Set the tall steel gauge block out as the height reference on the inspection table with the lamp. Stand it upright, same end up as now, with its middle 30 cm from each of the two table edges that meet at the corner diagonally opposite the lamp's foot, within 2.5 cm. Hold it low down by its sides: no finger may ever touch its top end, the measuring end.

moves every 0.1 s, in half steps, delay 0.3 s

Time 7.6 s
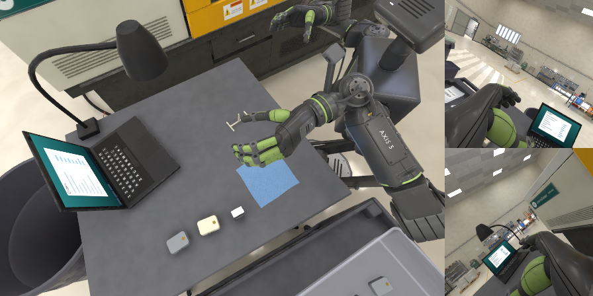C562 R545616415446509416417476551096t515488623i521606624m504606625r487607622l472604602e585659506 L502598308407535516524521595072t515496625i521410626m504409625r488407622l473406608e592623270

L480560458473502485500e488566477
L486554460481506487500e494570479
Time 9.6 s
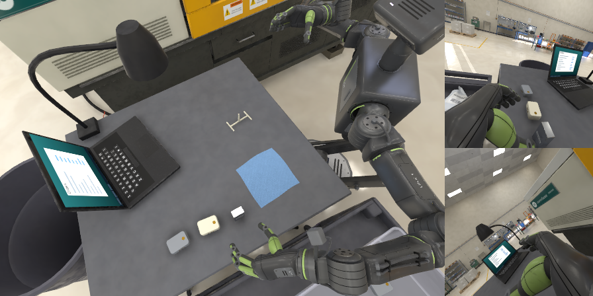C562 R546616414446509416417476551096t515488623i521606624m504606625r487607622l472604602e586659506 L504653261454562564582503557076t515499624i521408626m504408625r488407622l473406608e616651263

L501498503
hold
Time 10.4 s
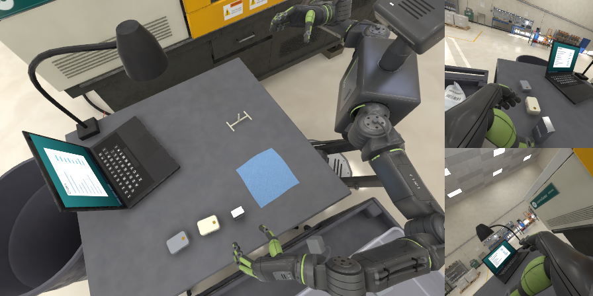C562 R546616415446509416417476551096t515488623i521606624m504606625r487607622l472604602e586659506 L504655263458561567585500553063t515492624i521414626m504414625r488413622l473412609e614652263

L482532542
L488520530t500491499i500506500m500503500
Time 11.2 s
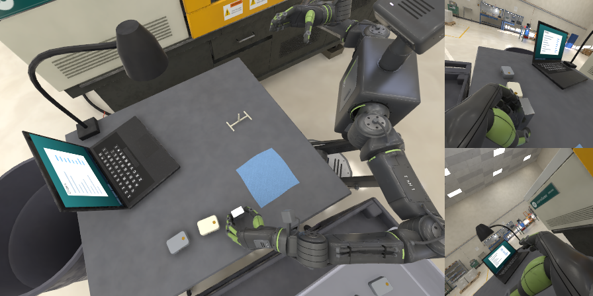C562 R546616415446509416417476551096t515488623i521606624m504606625r487607622l472604602e586659506 L498669280464561571589500545043t515481624i521424626m504422625r488421622l473420609e612653262

Lt500499500i500502500m500501500r500501500
Lt500496500i500505500m500505500r500505500l500504500
Li500505500r500505500
Lt500496500i500505500m500505500r500505500l500504500
Lt500497500i500501500m500505500r500505500l500504500
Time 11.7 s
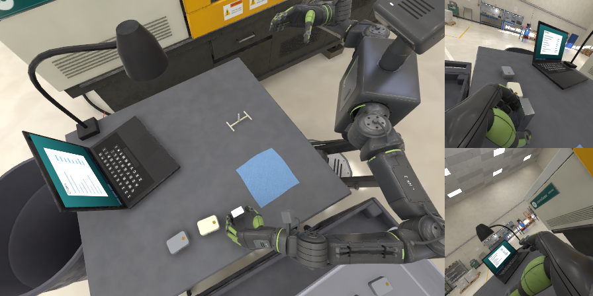C562 R546616415446509416417476551096t515488623i521606624m504606625r487607622l472604602e586659506 L497669280464561571589500546045t515483624i521423626m504423625r488422622l473420609e612653262

Lt500497500m500505500r500505500l500504500
Lt500497500m500499500r500505500l500504500
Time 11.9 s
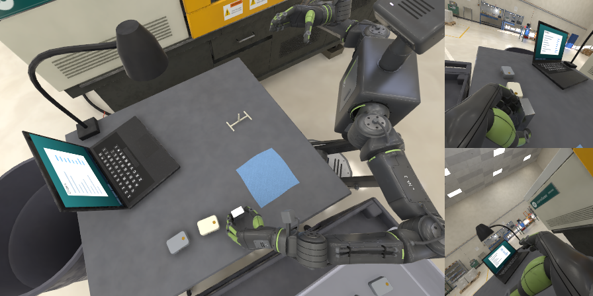C562 R546616415446509416417476551096t515488623i521606624m504606625r487607622l472604602e586659506 L497670280464561571589500546039t515481624i521427626m504426625r488425622l473423609e612653262

Lt500497501r500505500l500505500
Lt500497499i500503499m500502499l500505500
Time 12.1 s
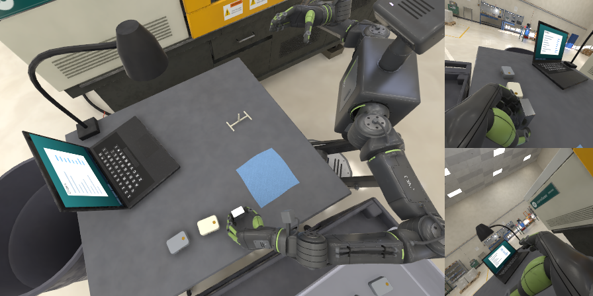C562 R546616415446509416417476551096t515488623i521606624m504606625r487607622l472604602e586659506 L497670280464561571589500546036t515479624i521428626m504428625r488428622l473425609e611653262

Lt500491498i500507499m500505499l500504500
Lt501485496i500509498m500507499
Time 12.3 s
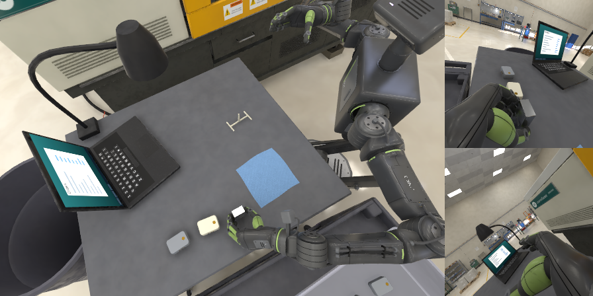C562 R546616415446509416417476551096t515488623i521606624m504606625r487607622l472604602e586659506 L497670280464561571589500546034t516477624i521428626m504429626r488432622l472428609e611653262

L501488504t501485496
L499474508499502502500t501484496i500509498m500506498r500502500l500502500
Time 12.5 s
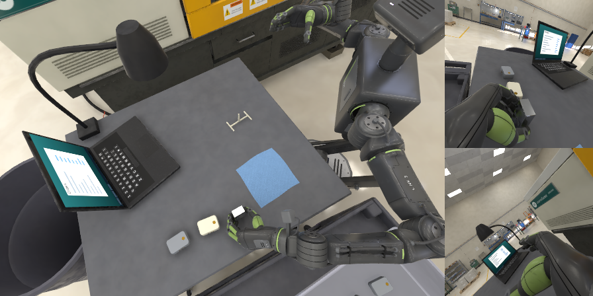C562 R546616415446509416417476551096t515488623i521606624m504606625r487607622l472604602e586659506 L497669280464561571589500546033t516476624i521429625m504429625r488434622l472432609e612653262

L496460526499506502500t502484496m500507498r500503499
L491456547500510500500
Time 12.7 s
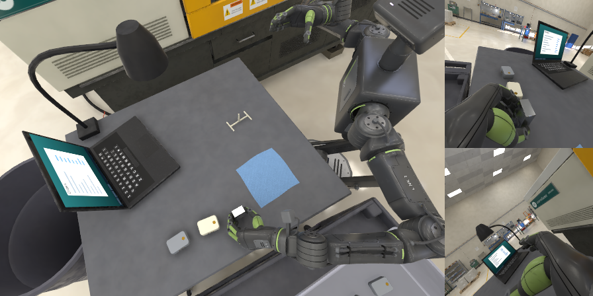C562 R546616415446509416417476551096t515488623i521606624m504606625r487607622l472604602e586659506 L497670280464561571589499546031t515476624i521430625m504430625r488434622l472433609e612653262

L485460571500514500500r500503499
L480470588499516502500
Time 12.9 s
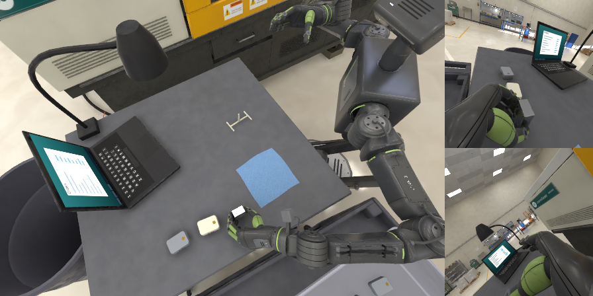C562 R545616414446509416417476551096t515488623i521606624m504606625r487607622l472604602e586659506 L497668281464561571589500545030t515475624i521430625m504430626r488434622l472433609e611653262

L479482598500520500500
L478490600500520500500
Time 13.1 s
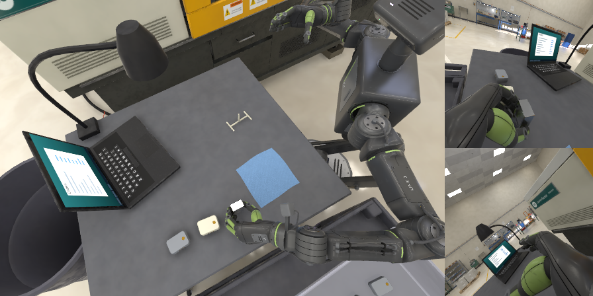C562 R546616414446509416417476551096t515488623i521606624m504606625r487607622l472604602e586659506 L496663285467561572591500542030t515476624i521430625m504430626r487435622l472434609e609652262

L478496600500520500500
L478504600499520502500
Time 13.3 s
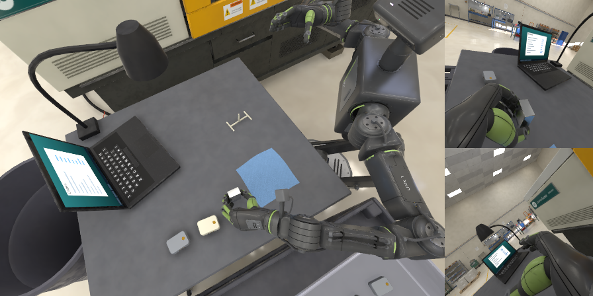C562 R546616415446509416417476551096t515488623i521606624m504606625r487607622l472604602e586659506 L494660298473561574594500534030t515476624i521430625m504430626r487435622l472435609e601652262

L481514591499518502500
L485522577500514500500
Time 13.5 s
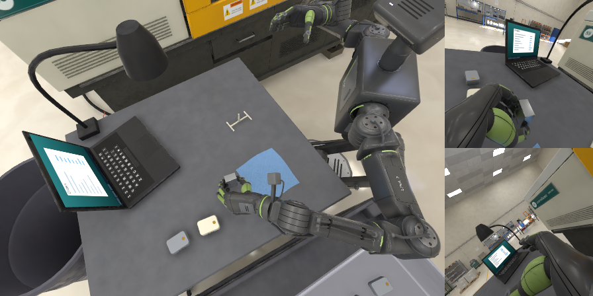C562 R545616415446509416417476551096t515488623i521606624m504606625r487607622l472604602e586659506 L492660306478561576596500528030t515476624i521431625m504430626r487435622l472435609e598652262

L490526556502510501500
L496526532502506501500
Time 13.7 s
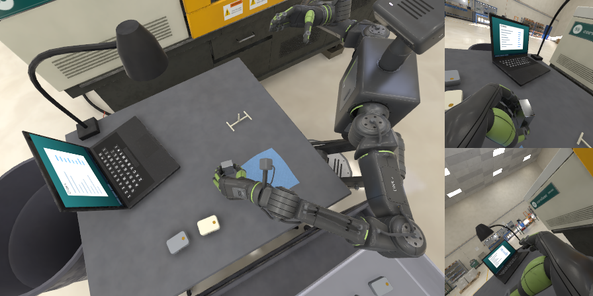C562 R545616415446509416417476551096t515488623i521606624m504606625r487607622l472604602e586659506 L489661317484561577598500521030t515476624i521431625m504430626r487435622l472435609e591653263

L500520513
L503512505
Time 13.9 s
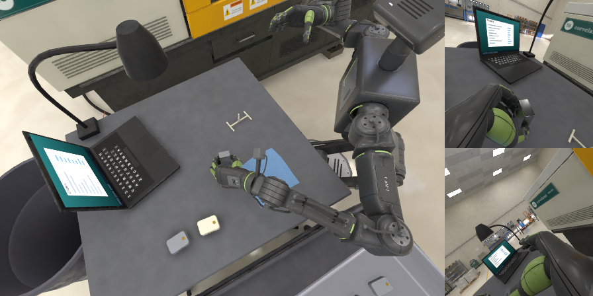C562 R545616415446509416417476551096t515488623i521606624m504606625r487607622l472604602e586659506 L487664326488561578599500515030t515476624i521431625m504431626r487435622l472435609e586654264

L504504501
L504500501
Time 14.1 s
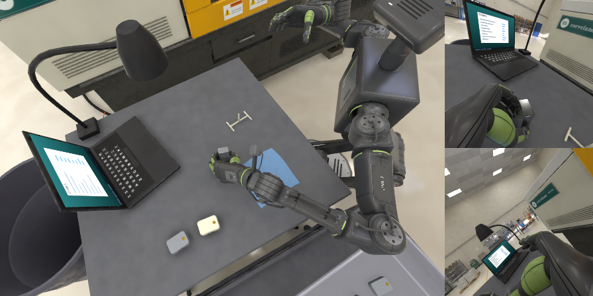C562 R545616415446509416417476551096t515488623i521606624m504606625r487607622l472604602e586659506 L486667330490561579599500513030t515476624i521431625m504431626r487435622l472435609e584654264

hold
hold
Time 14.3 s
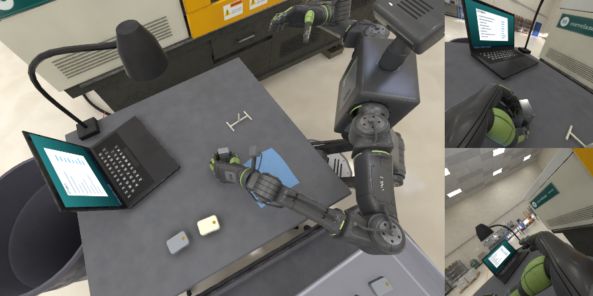C562 R545616415446509416417476551096t515488623i521606624m504606625r487607622l472604602e586659506 L486669330490561579599500512030t515476624i521431625m504431626r487435622l472435609e584654264

Lt502484496i499508498
L502498501498502499500t501493498i500504499m500503499r500501500
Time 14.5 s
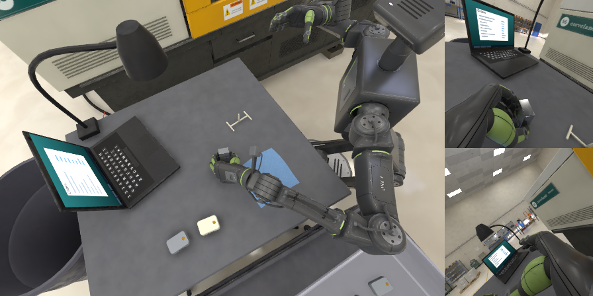C562 R545616415446509416417476551096t515488623i521606624m504606625r487607622l472604602e586659506 L486669330490560579599500513030t515476624i521431625m504431626r487435622l472435609e584654264

L503496499t499500500i500499500m500499500r500499500
L503496499500500500500t499502500i500497500m500497500r500497500l500497500
